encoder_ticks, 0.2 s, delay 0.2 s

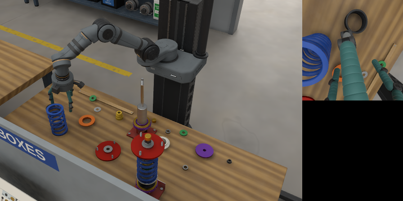R joints 12 16 46 77 -33 66 -17, 583 -306 110, -8 -20 -98, -35 -91 22, 106. Torso joints 665. Base. Camera 1411 663 1159, -67 -37 -65, -50 87 2
2185,2235,2575,2920,1672,2799,1854,106,665,0,0,2048

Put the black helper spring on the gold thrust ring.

2266,2207,2603,2884,1710,2734,1607,106,665,0,0,2048
